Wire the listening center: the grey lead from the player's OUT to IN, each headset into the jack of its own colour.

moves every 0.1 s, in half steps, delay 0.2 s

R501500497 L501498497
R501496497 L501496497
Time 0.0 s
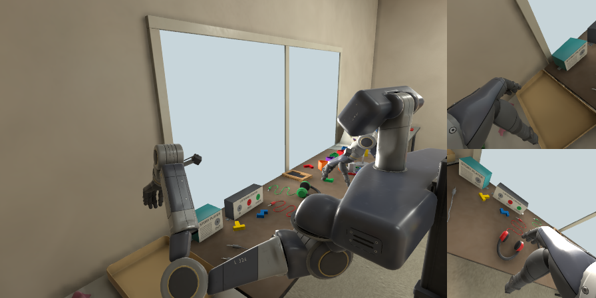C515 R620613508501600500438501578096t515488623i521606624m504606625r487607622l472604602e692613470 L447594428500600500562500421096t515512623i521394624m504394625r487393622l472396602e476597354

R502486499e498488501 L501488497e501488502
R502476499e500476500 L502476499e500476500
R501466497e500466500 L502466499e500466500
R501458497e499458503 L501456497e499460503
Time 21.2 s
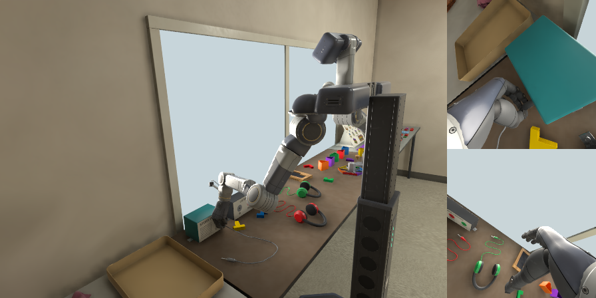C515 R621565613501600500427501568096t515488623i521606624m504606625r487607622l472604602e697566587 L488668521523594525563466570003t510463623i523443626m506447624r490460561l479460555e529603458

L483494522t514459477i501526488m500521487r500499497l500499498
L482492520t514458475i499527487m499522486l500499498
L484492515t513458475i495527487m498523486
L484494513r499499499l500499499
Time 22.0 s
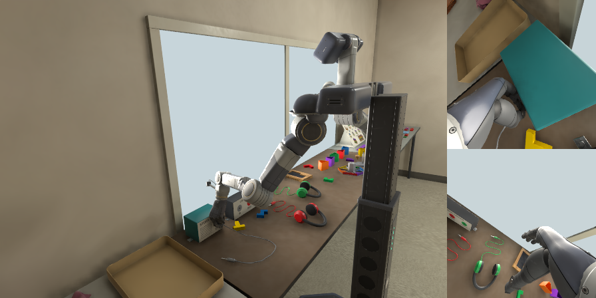C515 R621565612501600500427500568096t515488623i521606624m504606625r487607622l472604602e697565587 L485668523524594524562466571002t507462623i523444626m506447625r490458556l478459551e526601462

hold
L479492523
hold
hold
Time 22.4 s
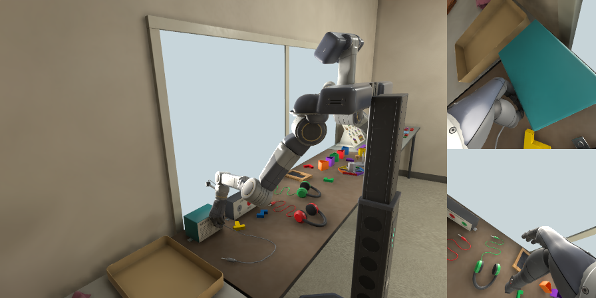C515 R622565612501600500427500568096t515488623i521606624m504606625r487607622l472604602e697566587 L485668524525594523561466572001t504461622i523444626m506446625r490457556l478458551e525600463

L489494511
L498494501
L504496494
L507496491
L508496493
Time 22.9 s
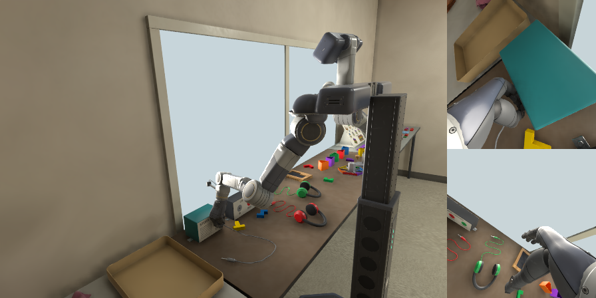C515 R621565613501600500427501568096t515488623i521606624m504606625r487607622l472604602e697565587 L485668524523594525562466571001t506461622i524444626m506447625r490457556l478458551e527602462

hold
hold
hold
L503496497t513459476i494526487m498523485
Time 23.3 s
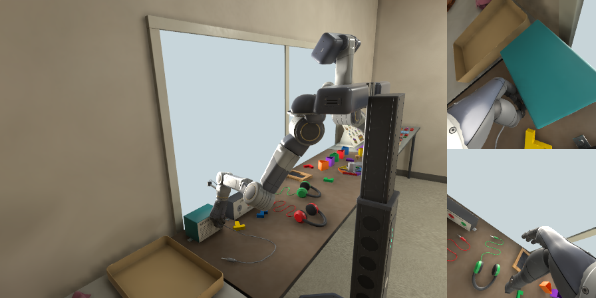C515 R621565613501600500427501568096t515488623i521606624m504606625r487607622l472604602e697566587 L486668523523594526562466570001t508461622i524443626m506446625r490457556l478458551e528603460

L501496497t511469485i496519491m499515490r500501502l500501501
Lt508494498i499501498m500498497r500501504l501501503
L500492496t507513502i499489500m501486500r500502508l501502507
L497476488t506516502i497487500m501484500r500501505e493494488
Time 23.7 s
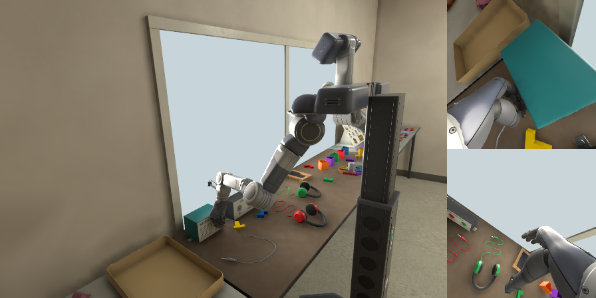C515 R621565613501600500427501568096t515488623i521606624m504606625r487607622l472604602e697566586 L486668523523594525562466570002t509461623i528443626m504445625r490458558l478459552e528603460

L495458476501498502500t506517502i499489499m501487501
L501446454497492503500t502507500i498496499m501495500r500500502l500500502
L509442432491488506500t500501500i499500500m501500500l500500502
L519456413487482510500t499498500r500500502e529512454
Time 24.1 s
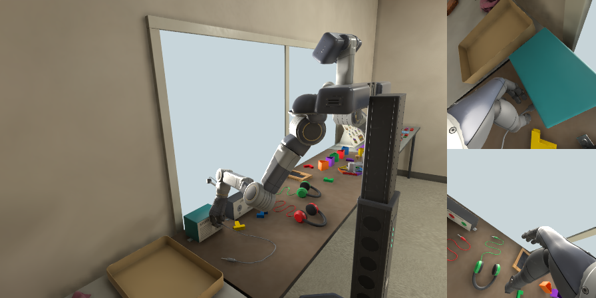C515 R621565613501600500427501568096t515488623i521606624m504606625r487607622l472604602e697566587 L486661520522594526562467571032t516477625i525430625m506430625r490459563l479461558e528602457

L526476403485476510500r500501501e541518453
L528492400483474511500r500501501e550520458
L527502401480474510500e554518463
L525518401480474508500e558516468
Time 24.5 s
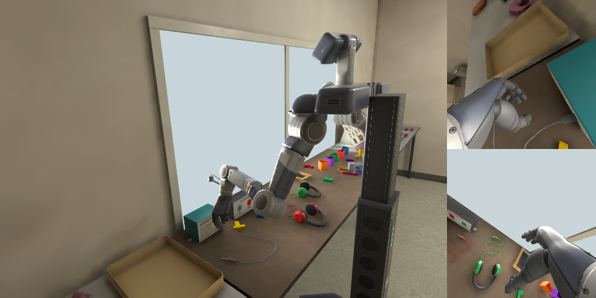C515 R621565613501600500427501568096t515488623i521606624m504606625r487607622l472604602e697566587 L490653497509598517550480584030t515476625i524431626m507431625r490460565l479461560e538606444

L524534406481476508500e558516472
L522546422483480507500e550512480
L518550437487484505500e538508487
L511542457490488502500
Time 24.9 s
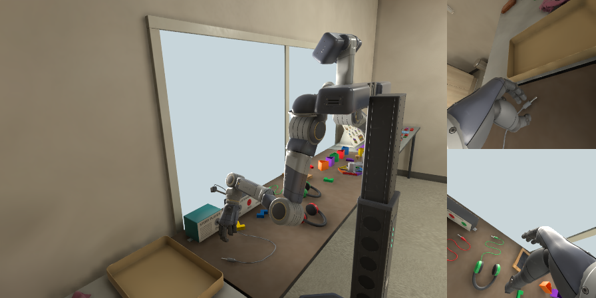C515 R621565613501600500427501568096t515488623i521606624m504606625r487607622l472604602e697566587 L495658479502600506536493593030t515476625i524431626m507431625r490460566l479461560e548609439

L507530474494492500500
L504516488
hold
hold
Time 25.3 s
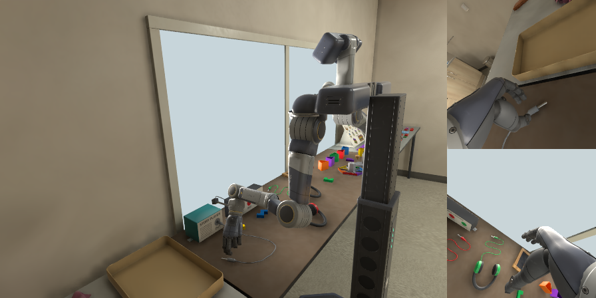C515 R621565613501600500427501568096t515488623i521606624m504606625r487607622l472604602e697566587 L497667471500600500529500596030t515476625i524431626m507431625r490460566l479461560e554610437

L501508497
L503518497
L503530497
L501538497
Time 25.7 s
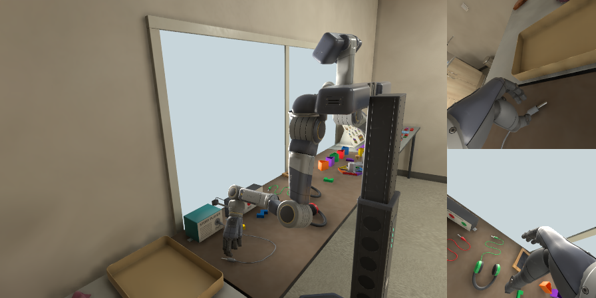C515 R621565613501600500427501568096t515488623i521606624m504606625r487607622l472604602e697566587 L497669471500600500529500596030t515476625i524431626m507431625r490460566l479461560e555611438

L501538497
L502532499
L502524499
L501516497
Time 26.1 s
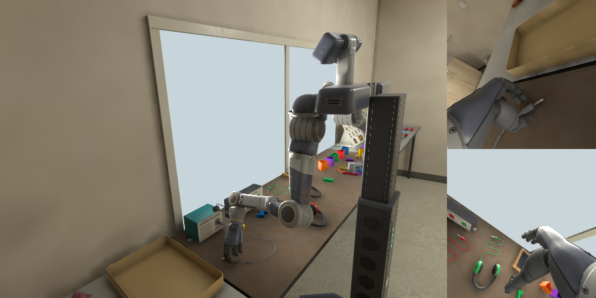C515 R621565613501600500427501568096t515488623i521606624m504606625r487607622l472604602e697566587 L497676471500600500529500596030t515476625i524431626m507431625r490460566l479461560e556611439

hold
hold
hold
Lt500495500i500505500m500504500
Li500506500m500505500
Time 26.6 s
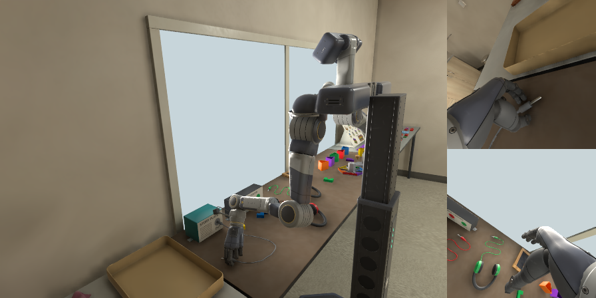C515 R621565613501600500427501568096t515488623i521606624m504606625r487607622l472604602e697566587 L497679471500600500529500596030t515476625i524431626m507431625r490460566l479461560e556612440

Lt500495500i500506500m500505500
L500502500500500500500t500495500i500507500m500505500
Lt500495500i500507500m500505500
Lt500495499i500507499m500505500
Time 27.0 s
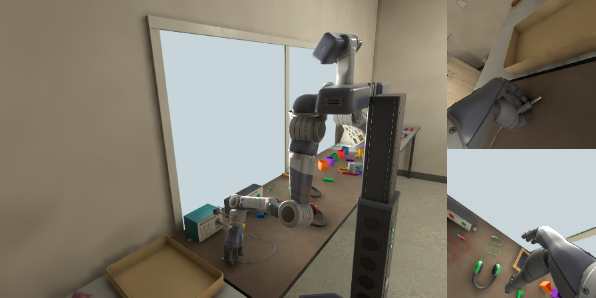C515 R621565613501600500427501568096t515488623i521606624m504606625r487607622l472604602e697566587 L497679471500600500529500596019t515471625i524437626m507437625r490460566l479461560e556612440

Lt500494499i500507499m500505500
Lt500499499i499502499m500505500
Lt500496499i499502499m500501499
Lt501489497i498505498m499503498r500500498l500500498
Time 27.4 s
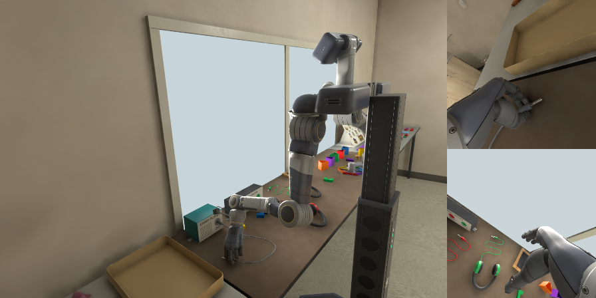C515 R621565613501600500427501568096t515488623i521606624m504606625r487607622l472604602e697566587 L497679471500600500529500596012t515469625i525443626m507441626r490460566l479461560e556612440

L501502497t502483495i498508497m499505497r500500497l501500497
Lt502482494i498509497m499507497r500500497
Lr500500497l501499497
Lr500500497
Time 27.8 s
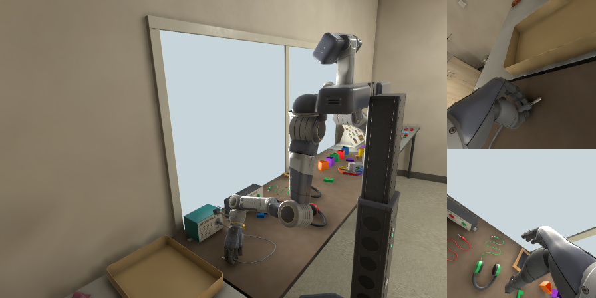C515 R621565613501600500427501568096t515488623i521606624m504606625r487607622l472604602e697566587 L497679471500600500529500596010t515467624i523443625m506442625r490460563l479461557e556612440

L501502497i499509497r500500497l500500498
Lr500500497l500500498
hold
L502498499t501483495r500499498l500499498
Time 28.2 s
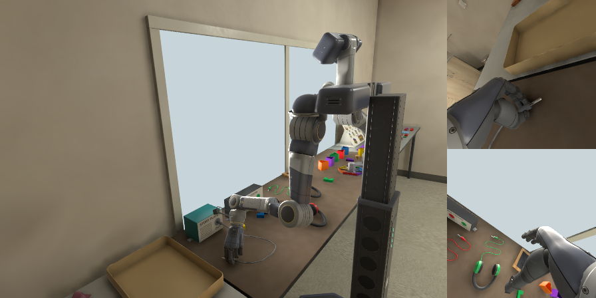C515 R621565613501600500427501568096t515488623i521606624m504606625r487607622l472604602e697566587 L497679471500600500529500596010t515467624i524443625m506442625r490460560l479460555e556612440

L503480503e495496493
L506456509502502499500
L515432522504506498500r499499499l500499498
L526418537506510498500
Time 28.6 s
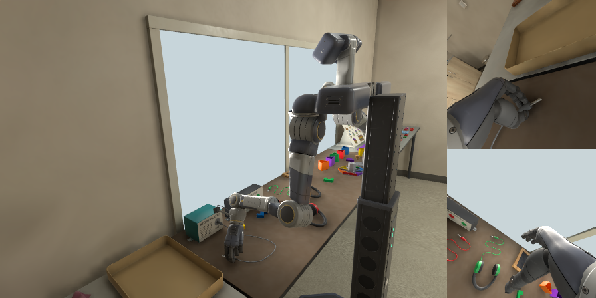C515 R621565613501600500427501568096t515488623i521606624m504606625r487607622l472604602e697566587 L498676472500600500529500596010t515467624i524443626m506442625r490459558l478459552e556611439

L539424553507516497500
L548438565509520496500r500499499e496502510
L553454573511522495500e496504517
L558470578512524493500e500508526
